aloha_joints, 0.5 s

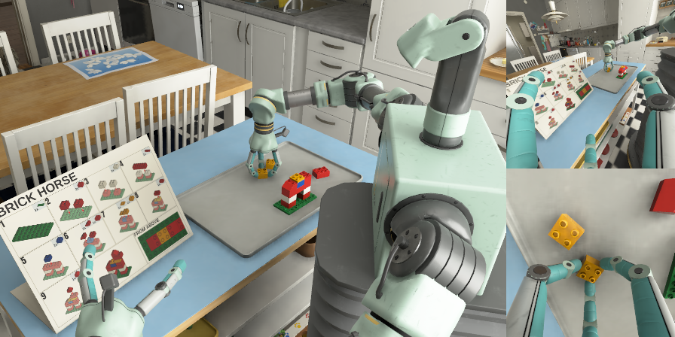R joints 42 75 -54 87 -128 93 54, 408 -546 846, 0 1 -100, -30 95 0, 33, tips 0 -24 145, 22 12 146, -21 11 146. L joints 33 39 3 93 -96 109 -154, 486 232 1116, 11 -98 -14, -91 -16 38, 142, tips 0 82 147, 71 -41 147, -71 -41 147. Torso joints 398. Base. Camera 203 729 1676, 15 -83 -54, -98 -19 1
[0.579, 0.677, 0.044, 1.628, -1.681, 1.898, -2.696, 1.00, 0.000, 0.082, 0.147, 0.071, -0.041, 0.147, -0.071, -0.041, 0.147, 0.729, 1.311, -0.948, 1.523, -2.238, 1.621, 0.949, 0.23, 0.000, -0.024, 0.145, 0.022, 0.012, 0.146, -0.021, 0.011, 0.146, 0.398, 0.000, 0.000, 0.000]

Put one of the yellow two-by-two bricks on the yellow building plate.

[0.579, 0.677, 0.044, 1.628, -1.681, 1.898, -2.696, 1.00, 0.000, 0.082, 0.147, 0.071, -0.041, 0.147, -0.071, -0.041, 0.147, 0.745, 1.327, -0.936, 1.554, -2.252, 1.664, 1.039, 0.11, 0.000, -0.018, 0.144, 0.010, 0.006, 0.142, -0.010, 0.006, 0.142, 0.398, 0.000, 0.000, 0.000]
